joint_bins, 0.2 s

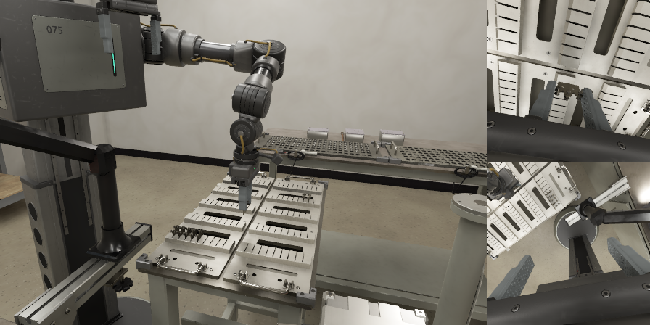R joints 138 1 -87 114 -68 45 -147, 317 20 501, 0 0 -100, 0 -100 0, 110. L joints 86 30 -114 103 -66 -9 2, 479 230 98, 0 0 -100, 36 -93 0, 39. Torso joints 825. Base. Camera 964 -421 479, -57 76 -31, 79 61 2

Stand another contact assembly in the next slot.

128 128 128 128 128 128 128 255 127 107 128 131 126 125 152 0 129 128 128 128
